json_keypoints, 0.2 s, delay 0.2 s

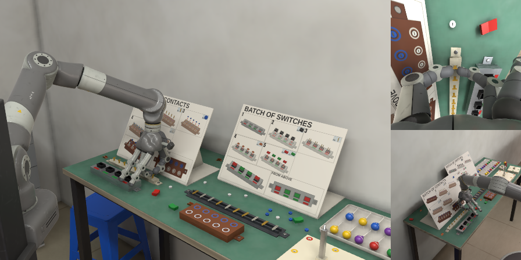R 543 -299 29, -5 4 -100, -78 63 7, 6, tips 0 -17 158, 30 124 158, 0 12 160, -30 122 160. Base. Camera -936 -588 760, 93 8 -35, 8 -100 -1
{"arm": {"points": [549.2, -304.7, 149.2, 553.0, -307.4, 28.6, 533.1, -291.3, 30.3], "thumb": [0.0, -17.3, 158.1], "index": [30.3, 123.9, 157.6], "middle": [0.0, 11.7, 160.0], "ring": [-30.3, 121.5, 159.9]}, "base": [0.0, 0.0, 0.000]}

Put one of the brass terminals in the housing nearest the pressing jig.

{"arm": {"points": [548.8, -304.1, 157.5, 550.4, -305.1, 37.1, 534.9, -292.5, 38.4], "thumb": [0.0, -15.8, 157.2], "index": [30.3, 116.9, 163.3], "middle": [0.0, 9.6, 159.0], "ring": [-30.3, 120.1, 160.8]}, "base": [-0.1, 0.0, 0.000]}
